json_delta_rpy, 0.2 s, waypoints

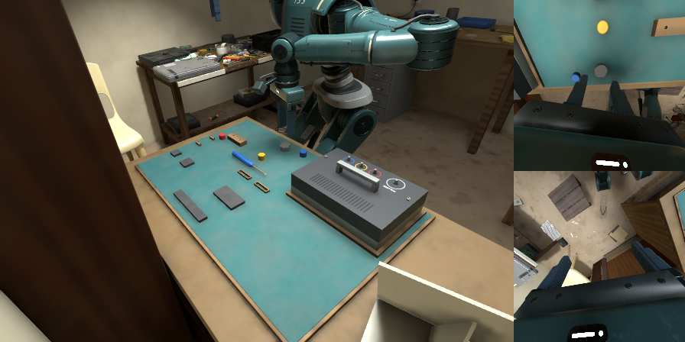R 357 -215 307, 0 0 -100, 0 100 0, 110. L 264 345 88, 1 0 -100, 13 -99 0, 42. Base. Camera 501 1058 477, -16 -80 -58, -97 24 -6

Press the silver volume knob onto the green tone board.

{"right": {"position": {"x": -0.1, "y": 0.0, "z": 0.0}}, "left": {"position": {"x": 1.3, "y": -3.4, "z": -25.1}, "rotation": {"roll": 0.1, "pitch": 0.1, "yaw": 1.4}}, "base": {"forward": 0.1, "left": 0.0, "turn_left": 0.0}}
